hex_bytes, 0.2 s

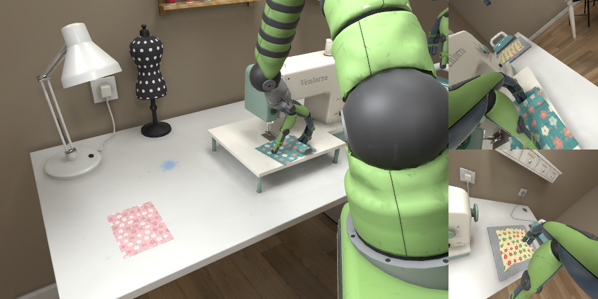R 592 291 977, 0 100 0, 26 0 97, 118, tips 15 -28 141, 23 110 144, 6 110 144. L 191 518 892, -4 100 7, -87 0 -50, 85, tips 15 16 145, 23 -85 143, 6 -84 143. Camera 608, 0 51 86, 100 1 0

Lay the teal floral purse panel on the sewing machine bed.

8008008008008008000008008008008008008008008008008008007F98008008004AF8008008008007DE8067FF7E9808
